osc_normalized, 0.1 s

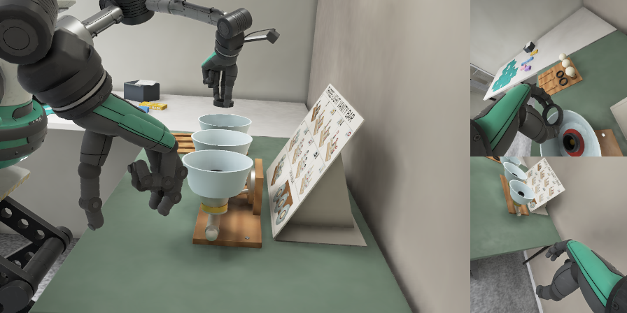R 424 -441 233, 1 -1 -100, 74 67 0, 62, tips 14 8 124, 23 85 125, 6 85 126, -10 40 66, -22 39 60. L 497 331 203, 0 1 -100, 31 -95 -1, 43, tips 14 -16 124, 24 -74 126, 6 -73 125, -10 -42 56, -22 -42 51. Base. Camera 534 -945 457, 0 95 -30, 100 2 6

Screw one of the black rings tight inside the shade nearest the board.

[0.000, 0.000, 0.000, 0.000, 0.000, 0.000, -0.29, 0.000, 0.000, 0.000, 0.000, 0.000, 0.000, 0.000, 0.000, 0.000, 0.000, 0.000, 0.000, 0.000, 0.000, 0.000, 0.014, -0.080, -0.041, -0.002, -0.003, 0.104, 0.41, 0.000, 0.000, 0.000, 0.000, 0.000, 0.000, 0.000, 0.000, 0.000, 0.000, 0.000, 0.000, 0.000, 0.000, 0.000, 0.000, 0.000, 0.000]
